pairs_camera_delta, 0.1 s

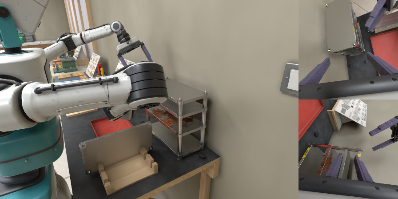R -47 -10 880, 32 -19 93, 9 -97 -23, 42. L -42 -174 1001, 51 86 6, -82 51 -27, 127. Base. Camera 582, -5 -92 -38

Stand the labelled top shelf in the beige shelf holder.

R: position x=+20 y=-27 z=+5 rotation rx=+6.0 ry=-1.5 rz=-5.6 | L: position x=+0 y=+0 z=+0 | base forward=+0 left=+0 turn_left=+0.0
